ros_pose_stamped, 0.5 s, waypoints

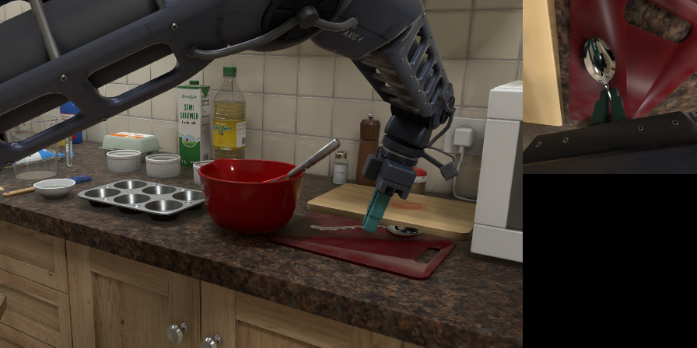R 907 229 31, -26 15 -95, -30 -95 -7, 6. Camera 518 -539 311, 24 94 -23, 97 -24 2
pose: {position: {x: 0.9074, y: 0.2285, z: 0.0306}, orientation: {x: -0.978, y: 0.145, z: 0.140, w: 0.056}}
gripper: {position: 0.0065}

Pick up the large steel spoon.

pose: {position: {x: 0.9159, y: 0.2038, z: 0.0303}, orientation: {x: -0.987, y: -0.054, z: 0.149, w: -0.009}}
gripper: {position: 0.0064}
